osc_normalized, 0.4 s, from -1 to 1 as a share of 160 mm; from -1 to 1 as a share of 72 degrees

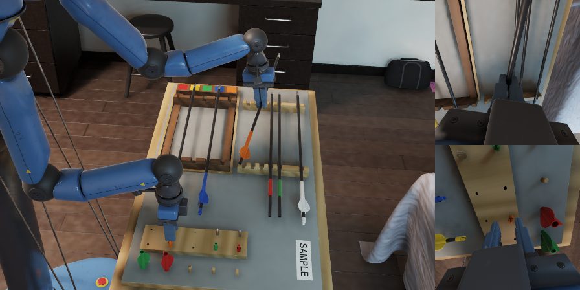R 423 -187 84, 0 4 -100, 0 -100 -4, 28. L 646 323 175, 15 -2 -99, 98 -16 15, 8. Base. Camera 626 -1285 1229, -6 79 -61, 100 9 1

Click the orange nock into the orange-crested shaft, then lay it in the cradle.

[-0.026, -0.024, -0.009, -0.026, 0.002, 0.000, 0.41, 0.000, 0.000, 0.000, 0.000, 0.000, 0.000, 1.00, 0.000, 0.000, 0.000]
